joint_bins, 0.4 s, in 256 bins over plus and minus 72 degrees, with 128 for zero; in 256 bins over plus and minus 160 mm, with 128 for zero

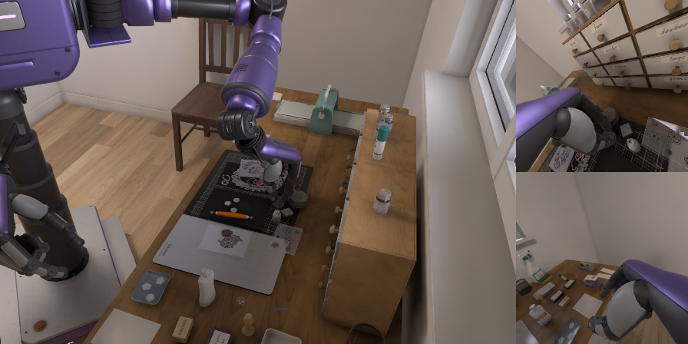R joints 88 16 -114 128 -164 90 -7, 618 75 921, 36 64 -68, 85 -52 -4, 37, tips 27 38 218, 26 126 219, 11 76 130, -17 70 116, -37 68 104. L joints 82 77 -106 117 53 -98 146, 527 719 802, 2 0 -100, 17 -99 0, 9, tips 24 -64 219, 43 -95 221, 11 -104 220, -17 -70 115, -37 -68 104. Torso joints 480. Camera 1391 147 1684, -69 39 -61, 47 88 4

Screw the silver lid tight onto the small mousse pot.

128 128 128 128 128 128 128 56 128 128 128 128 128 128 128 128 128 128 128 128 128 128 128 126 137 125 136 108 143 102 0 130 114 123 126 135 125 127 136 124 128 128 123 128 127 123 128
